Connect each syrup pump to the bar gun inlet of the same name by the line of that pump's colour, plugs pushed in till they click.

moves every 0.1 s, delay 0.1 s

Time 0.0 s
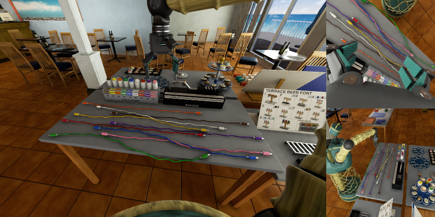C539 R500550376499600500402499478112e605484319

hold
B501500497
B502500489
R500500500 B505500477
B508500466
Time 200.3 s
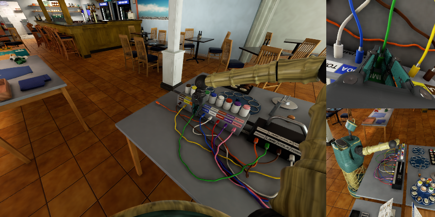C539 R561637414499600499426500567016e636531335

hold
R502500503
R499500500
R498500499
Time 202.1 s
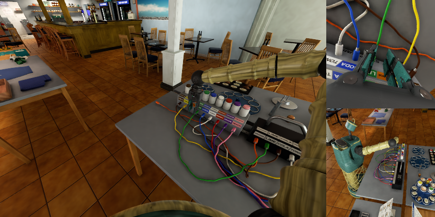C539 R552629413500600500419500559027e632527336

R472500520500481500500e475503521
R472500520500481500500e474504521
R471501520500481500500e474505520
R472501520500481501500e475507519
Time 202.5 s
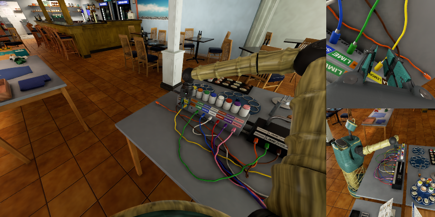C539 R540629422500600500406501533027e620528345

R472500520500481501500e476507517
R472500520501482500500e475507517
R472501520501482500500
R472501520500481501500
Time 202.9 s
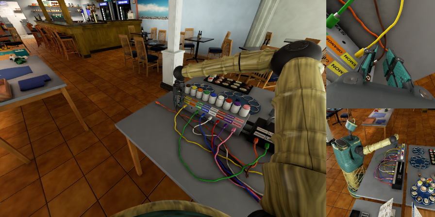C539 R528629431500600499400500504027e609531354

R472501520500481501500
R472500520501481500500
R472500520501481500500e473512514
R472500520501482500500e473514514
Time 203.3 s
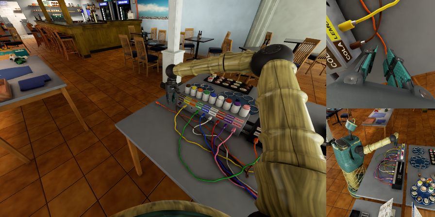C539 R515630440500600499403500475027e596535361

R473501520500482500500
R472501520500481500500
R471503520501481501500
R474506519501482501500
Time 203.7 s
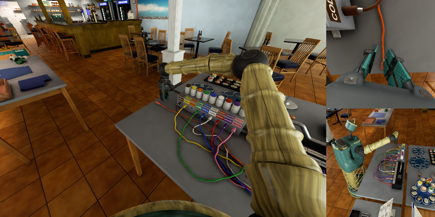C539 R503630449500600499414500449027e583540367

R480512515501483500500e478518509
R486516510501486500500
R493511505501492500500
hold
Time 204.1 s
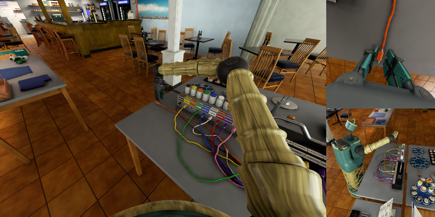C539 R494635456500600499430500429027e572548371

hold
hold
R499508498500500501500
R498514496
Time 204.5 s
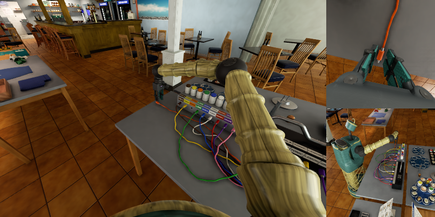C539 R494636457500600500432500427027e572548371

R498517497500501501500
R499517498
R500515499
R500511500
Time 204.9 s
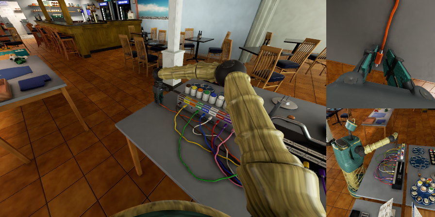C539 R493643456499600500431499428027e572551372

R499507500
R499505499e501505501
Re502505501
hold
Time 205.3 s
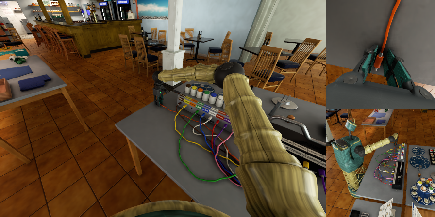C539 R493646456499600500431499428027e572553372

hold
R500501500500500500473
hold
hold
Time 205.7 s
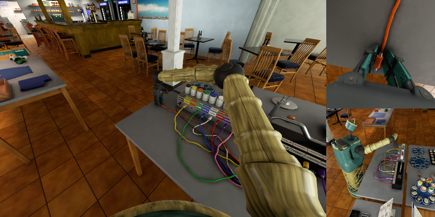C539 R493646456499600500431500428025e572553372

hold
hold
hold
R502489498
R504476496500502500500
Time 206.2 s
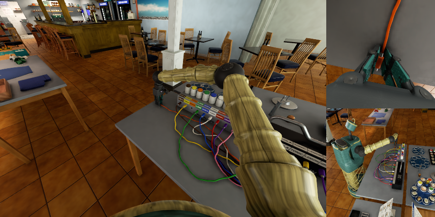C539 R493646455499600500431499428016e572553372

R507469494500509500500
R510470491499515500500
R513474488499518500500e518482492
R516477486499518500500
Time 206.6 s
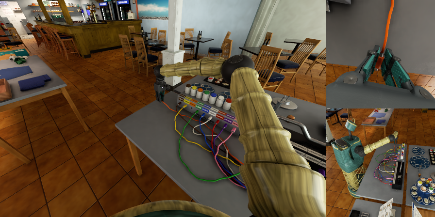C539 R497634452499600500420499440016e577545370

R518481483500518500500
R519485481500519499500
R519489478499519499500
R520492477499518500500e526487487
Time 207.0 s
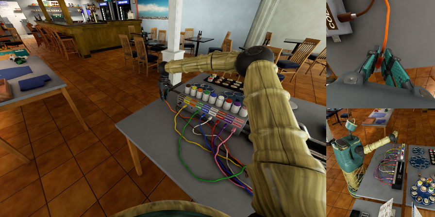C539 R505626445499600501406500465016e586536365

R520495477499518500500e526490487
R521496477499519500500e524489487
R520497476499519499500e522488486
R519498476499518499500e521489486
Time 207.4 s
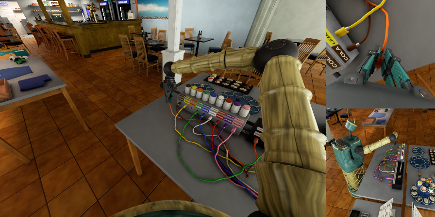C539 R514624434499600500400499493016e598530358

R520499476499518500500e522490486
R521500477500518500500e522490485
R522501477500518499500e521491485
R522501477499519499500e521493485
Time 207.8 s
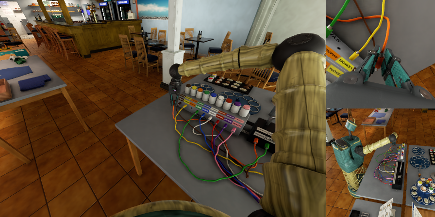C539 R523625424499600501402499521016e608525352

R522502480499519500500
R524504482499518500500
R526507487499518499500
R527510493500518499500e517502489
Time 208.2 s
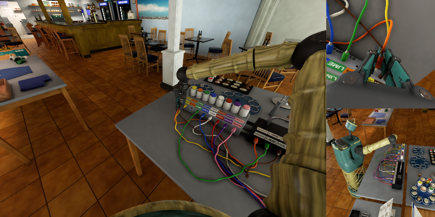C539 R533626415499600500412499547016e617523345

R526515499500517500500e515507493
R524519505500514500500e511508497
R520520509500508499500e505509502
R514518509500503499500
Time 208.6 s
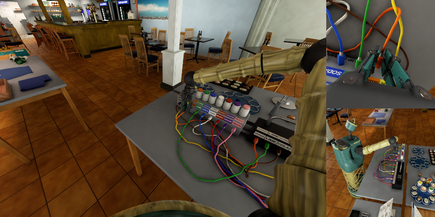C539 R544633416500600500425500567016e623525341

R507510505
hold
R500499500
hold
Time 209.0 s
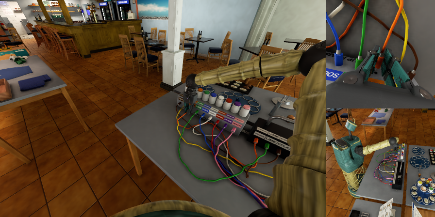C539 R547637417500600500426500568016e624527342

hold
R500500502
R501500504
R502500504
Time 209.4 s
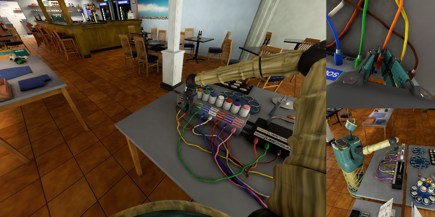C539 R547637418500600500426500568016e624527343

R503500503
R503499503
R503499504
R503499504
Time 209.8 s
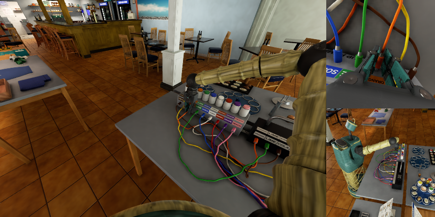C539 R549637420500600500426500567016e624528343

R504500505
R504500505
R504500506
R504500506
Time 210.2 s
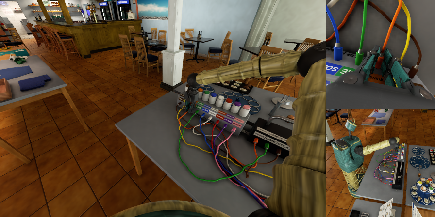C539 R550637421500600499426500568016e624528343

R505500507
R506500508
R507500509
hold
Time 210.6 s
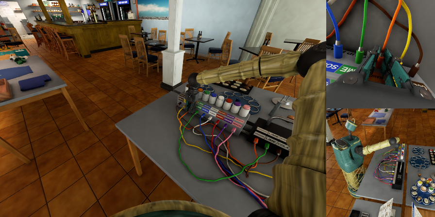C539 R551637422500600499426501568016e624528343

hold
R502500503e502501499
R499500500e502501499
R499500499
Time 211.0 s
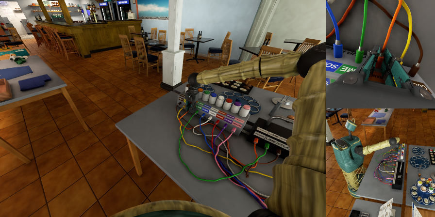C539 R551637422500600499426500568016e625529343

hold
hold
R499499499500500500514
hold
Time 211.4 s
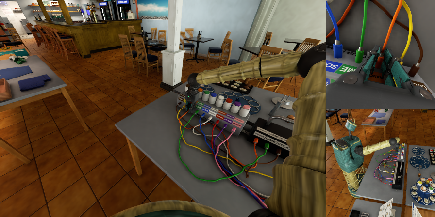C539 R551637422500600500426500567016e625529343

hold
hold
R497495498
R494486493
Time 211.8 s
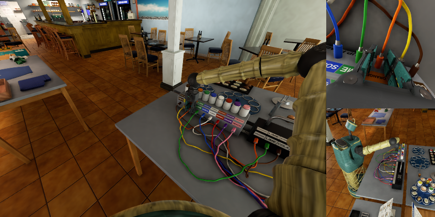C539 R551637422500600500426500567030e625529343

R489477488500500500506
R484471483
R482469481500500500527e501485491
R482471480e501487491
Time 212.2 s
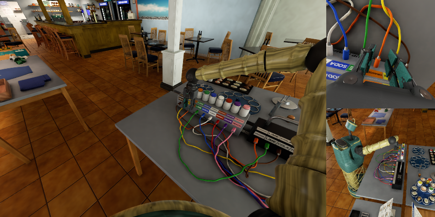C539 R545627416500600500426500567039e624523340

R482473480499500500531e498486492
R482474480e496485493
R481474480500500500531e497485493
R482474480e497486492
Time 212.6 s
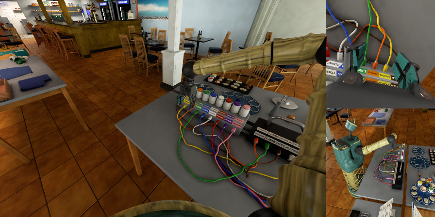C539 R538615407500600500426500567082e624517336

R484476482500500500522e496487493
R486481486e496490495
R491488491499500500500
R496495496
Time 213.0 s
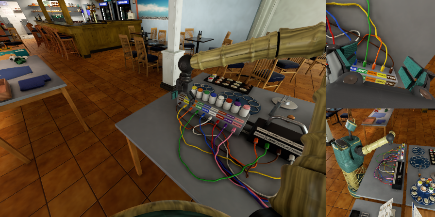C539 R531605400500600501426500567112e623511333

hold
hold
hold
hold
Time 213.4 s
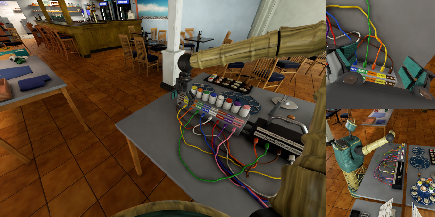C539 R530605400500600500426500567112e622510333

hold
hold
hold
hold
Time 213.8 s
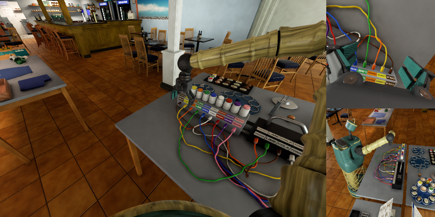C539 R531605400500600500426500567112e622510333

hold
hold
hold
hold
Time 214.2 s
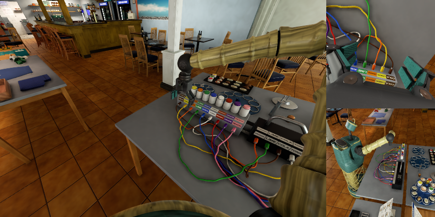C539 R531605400500600500426500567112e622510333

done
